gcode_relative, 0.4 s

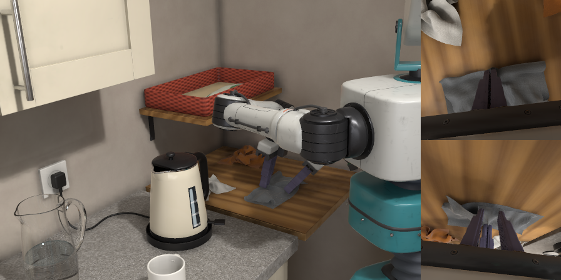R 506 60 26, 48 40 -78, -64 77 0, 30. L 578 118 19, 21 13 -97, 55 -84 0, 2. Base. Camera -736 741 672, 90 -30 -33, -33 -94 -4

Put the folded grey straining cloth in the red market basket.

T1 G91 G1 X-1.9 Y-0.9 Z-3.9 A-4.5 B4.9 C-1.1 S30.0
T2 G91 G1 X0.2 Y0.1 Z0.1 A-0.6 B0.9 C0.0 S3.7
